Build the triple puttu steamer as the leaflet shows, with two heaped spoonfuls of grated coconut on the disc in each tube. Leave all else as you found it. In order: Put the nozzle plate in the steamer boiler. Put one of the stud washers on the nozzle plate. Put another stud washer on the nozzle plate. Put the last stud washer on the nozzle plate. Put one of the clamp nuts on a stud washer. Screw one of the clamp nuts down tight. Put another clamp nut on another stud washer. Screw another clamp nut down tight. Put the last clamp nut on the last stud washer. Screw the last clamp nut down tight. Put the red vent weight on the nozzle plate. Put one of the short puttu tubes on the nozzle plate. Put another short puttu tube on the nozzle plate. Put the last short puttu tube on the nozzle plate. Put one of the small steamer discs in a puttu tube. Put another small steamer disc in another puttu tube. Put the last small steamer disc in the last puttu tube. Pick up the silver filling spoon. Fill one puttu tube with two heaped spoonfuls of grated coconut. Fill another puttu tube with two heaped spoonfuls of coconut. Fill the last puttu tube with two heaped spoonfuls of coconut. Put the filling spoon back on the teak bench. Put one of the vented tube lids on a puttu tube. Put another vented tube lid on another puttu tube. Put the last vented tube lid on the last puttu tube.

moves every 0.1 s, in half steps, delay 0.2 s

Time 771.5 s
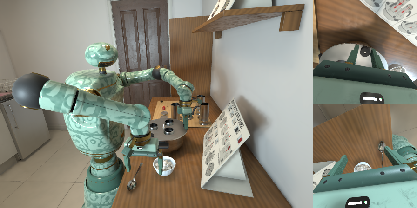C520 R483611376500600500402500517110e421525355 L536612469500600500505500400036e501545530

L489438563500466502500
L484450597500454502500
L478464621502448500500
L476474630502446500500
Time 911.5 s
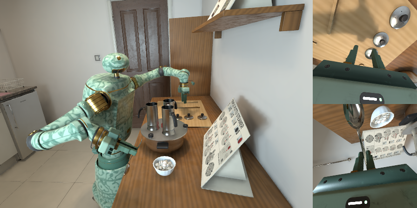C520 R476598389587550499501500600010e364594412 L548614571500600500523500403040e507558631

R539478519
R564478531
R581484541e560468457
R591490543e568464455
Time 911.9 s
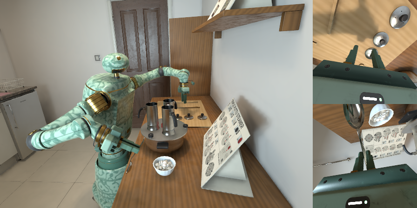C520 R484595392587550499501500600010e369590408 L548614571500600500523500403040e507558631

R591494543e576454458
R591500545498502500500e579450462
R591504545
R591508543
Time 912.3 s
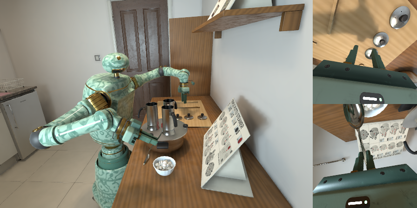C520 R501594400587550499501500600010e385581398 L548614571500600500523500403040e507558631

R585512541
R566518533
R542520523
R521512510
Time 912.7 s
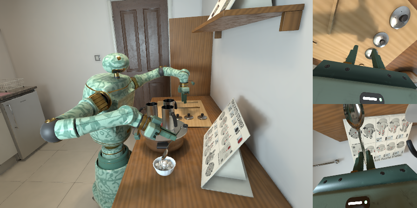C520 R520597410586550499501500600010e402571394 L548614571500600500523500403040e507558631

R506504502
hold
hold
R496526500
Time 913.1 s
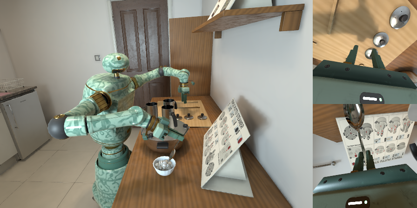C520 R523599411587550499501500600010e406570394 L548614571500600500523500403040e507558631

R494552500
R494560500500500502500
R494554500500500506500
R502546500501500518500e526488498
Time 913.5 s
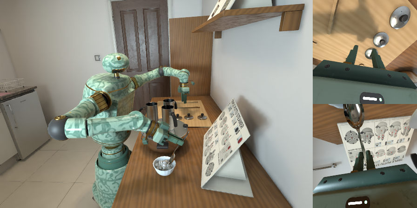C520 R522607411586551499501500600010e405572394 L548614571500600500523500403040e507558631

R510536501502500530500e546472500
R512530501501500536500e558466503
R508530503501500538500
R502528502501500538500
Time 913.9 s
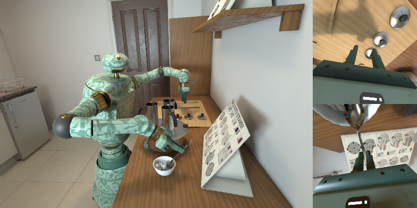C520 R524617411573568499501500600010e414567394 L548614571500600500523500403040e507558631

R500528502501500538500
R500528502501500538500
R500528502501500536500
R498524502501500534500
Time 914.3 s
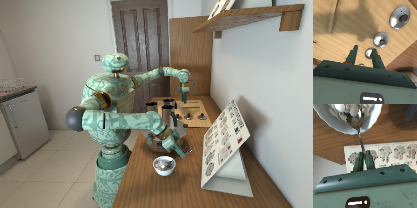C520 R524624411551586499501500600010e426562396 L548614571500600500523500403040e507558631

R498520500499500534500
R498516500499500532500
R502514502502500530500e552494522
R504510502502500528500e550502522
